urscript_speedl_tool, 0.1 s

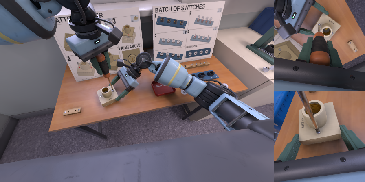R -113 400 256, -71 58 -40, -49 0 87, 86. L -121 240 254, 0 100 0, -65 0 -76, 29. Camera 426, 0 84 54, 100 0 0

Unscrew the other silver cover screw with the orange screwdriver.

speedl(in_tool([0.000, 0.000, 0.000, 0.00, 0.00, 0.00]), a=5) # right
rq_move(76) # right
speedl(in_tool([0.000, 0.000, 0.000, -0.01, 0.02, 2.18]), a=5) # left
rq_move(254) # left
